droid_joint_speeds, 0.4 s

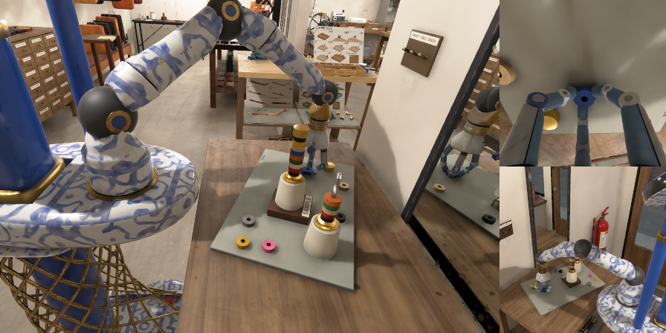R joints -41 54 -32 83 33 53 -130, 566 198 889, 0 1 -100, -64 77 1, 27, tips 0 -19 146, 21 12 147, -18 11 146. Torso joints 579. Base. Camera 323 -561 1382, 6 84 -54, 100 -3 6

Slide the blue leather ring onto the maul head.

[0.03, -0.23, -0.16, -0.10, -0.10, 0.34, -0.03, 0.91, 0.000, 0.000, 0.000, 0.000, 0.000, 0.000, 0.000, 0.000, 0.000, -0.003, 0.000, 0.000, 0.000]
